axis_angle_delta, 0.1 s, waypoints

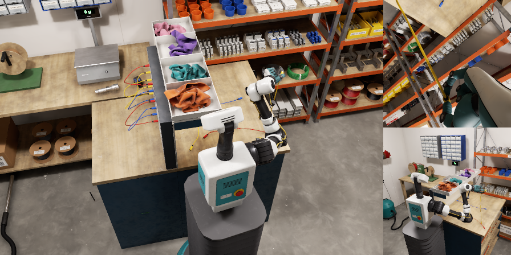R 430 -501 465, 26 -97 -2, 83 23 -51, 0, tips 16 36 105, 25 56 108, 7 45 62, -10 44 55, -22 42 50. Base. Camera -858 380 1691, 65 -19 -73, -31 -95 -3

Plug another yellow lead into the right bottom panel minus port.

position: -0.8 -0.4 2.2; rotation: -0.63 0.54 0.56 1.9; gripper: 0.1; thumb: 0.5 1.1 -0.5; index: -0.3 -1.2 -0.8; middle: 0.0 0.0 -0.1; ring: 0.0 0.0 0.0; little: 0.1 0.0 0.1
base: 0.0 0.0 0.0
